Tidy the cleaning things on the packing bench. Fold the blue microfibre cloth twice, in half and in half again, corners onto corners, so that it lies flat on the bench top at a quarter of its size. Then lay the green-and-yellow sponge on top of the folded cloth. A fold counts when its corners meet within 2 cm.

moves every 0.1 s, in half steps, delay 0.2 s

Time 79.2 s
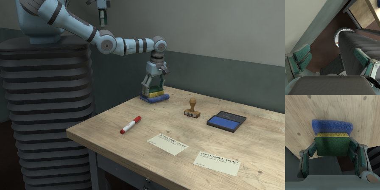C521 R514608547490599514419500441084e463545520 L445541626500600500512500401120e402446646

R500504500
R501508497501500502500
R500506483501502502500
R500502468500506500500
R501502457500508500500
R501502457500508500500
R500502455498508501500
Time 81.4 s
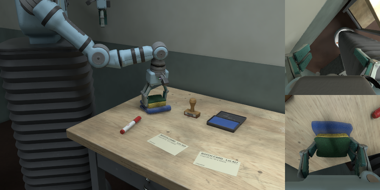C521 R514609516493598516409500459084e459556500 L445541626500600500512500401120e402446646

R501456530500502500500
R503464546
R508478565
R511492579
R511502584
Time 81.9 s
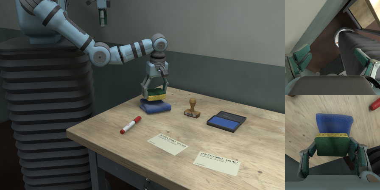C521 R514600523493599516408500460084e460553507 L445541626500600500512500401120e402446646

R511510584
R506520573
R501530559
R497540542
R495544526
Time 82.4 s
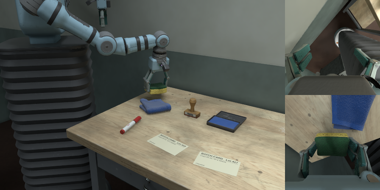C521 R517603544492599515409499460084e464544519 L445541627500600500512500401120e402446646

R496542512
R498538507501500497536
hold
R502502499
R499496498
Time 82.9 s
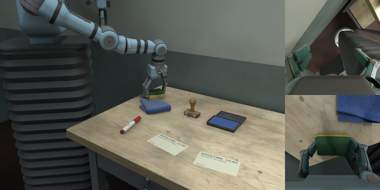C521 R516614549493599515409500459084e466541520 L445541626500600500512500401120e402446646

R499494498
hold
R500498500
hold
hold
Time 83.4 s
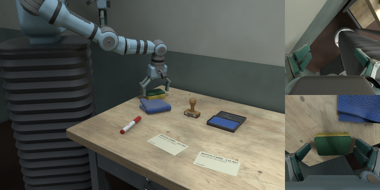C521 R516613549493599516409500460120e465542520 L445541626500600500512500401120e402446646

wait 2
R500472496
R503448492500502500500
R502444489499508503500
R499454487498520505487
R499470485496546506500
